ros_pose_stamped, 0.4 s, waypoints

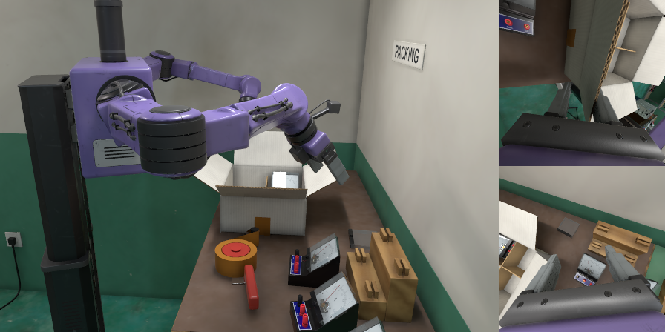R 508 -289 279, 61 13 -78, 20 -98 0, 82. L 479 292 206, -19 -48 -85, -33 -79 52, 40. Base. Camera 63 -1099 601, 28 90 -32, 96 -29 1
right_pose: {position: {x: 0.5076, y: -0.2890, z: 0.2795}, orientation: {x: -0.940, y: -0.096, z: -0.326, w: 0.034}}
right_gripper: {position: 0.0816}
left_pose: {position: {x: 0.4789, y: 0.2917, z: 0.2065}, orientation: {x: 0.945, y: -0.188, z: -0.050, w: 0.265}}
left_gripper: {position: 0.0404}
base: {forward: 0.0000, left: 0.0000, turn_left: 0.000}

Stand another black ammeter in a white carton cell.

right_pose: {position: {x: 0.5078, y: -0.2887, z: 0.2794}, orientation: {x: -0.940, y: -0.096, z: -0.326, w: 0.034}}
left_pose: {position: {x: 0.4876, y: 0.3098, z: 0.2382}, orientation: {x: 0.946, y: -0.187, z: -0.052, w: 0.260}}
